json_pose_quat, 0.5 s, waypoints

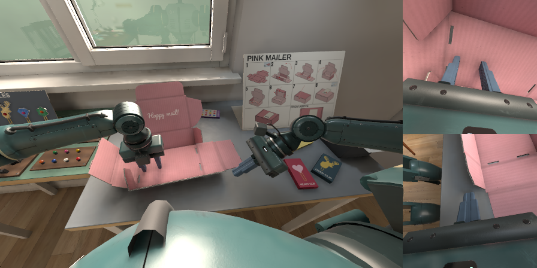R 290 -183 50, 3 70 -71, 100 -3 1, 0. L 402 73 15, 2 -1 -100, -2 -100 0, 39. Base. Head -15 45. Camera 106 -22 428, 69 -18 -70, -26 -97 0
{"right": {"position": [0.290, -0.183, 0.050], "rotation": [0.262, -0.663, -0.644, -0.277], "gripper": 0.000}, "left": {"position": [0.402, 0.073, 0.015], "rotation": [0.003, 1.000, -0.009, 0.009], "gripper": 0.039}, "base": [0.000, 0.000, 0.000], "head": [-0.261, 0.783]}

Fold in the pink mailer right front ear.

{"right": {"position": [0.306, -0.148, 0.045], "rotation": [0.246, -0.672, -0.649, -0.260]}, "left": {"position": [0.402, 0.078, -0.002], "rotation": [-0.001, 1.000, -0.009, 0.006], "gripper": 0.040}}
